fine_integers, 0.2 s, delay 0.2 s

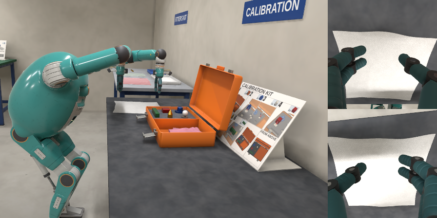R 340 158 117, 0 -1 -100, -18 98 -1, 53, tips 0 -36 145, 12 35 146, -12 35 146. L 588 197 116, 0 -1 -100, 18 -98 1, 54, tips 0 36 145, 12 -35 147, -12 -35 147. Base. Camera 609 -1529 441, 1 97 -25, 100 0 7
33975,15808,11697,-2834,31286,-128,5319,0,-3568,14533,1152,3451,14649,-1151,3472,14650,58781,19658,11625,31182,2812,-80,5370,0,3611,14532,1152,-3460,14682,-1151,-3478,14663,0,0,0

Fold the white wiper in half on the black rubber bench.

33280,16020,11496,-2139,31414,-12,5340,0,-3508,14538,1152,3480,14651,-1151,3542,14656,58818,19718,11612,31257,2329,-135,5425,0,3642,14535,1151,-3534,14688,-1151,-3514,14668,-7,-1,1
